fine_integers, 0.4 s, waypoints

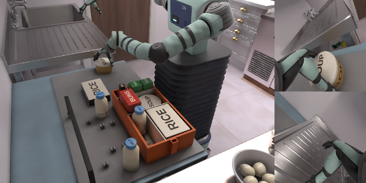R 461 -460 249, 0 1 -100, 100 -9 0, 81, tips 13 -22 96, 18 101 97, 3 101 98. L 490 -152 60, 4 -5 -100, -63 77 -6, 81, tips 13 16 100, 18 -96 101, 3 -94 104. Base. Camera 780 924 649, -34 -73 -59, -91 42 0
46093,-45951,24912,-23186,-21150,-90,8060,1264,-2248,9592,1760,10086,9707,340,10143,9812,49021,-15206,5952,-10517,29381,-860,8060,1267,1622,10001,1820,-9582,10078,338,-9383,10354,0,0,0

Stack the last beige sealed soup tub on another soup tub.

46094,-45888,24945,-23185,-21148,-94,8060,1231,-2179,9648,1755,10082,9635,343,10152,9787,48608,-12911,8232,-10671,29319,-922,8060,1219,-478,10483,1718,-7818,10608,339,-8351,10479,3,-18,-4
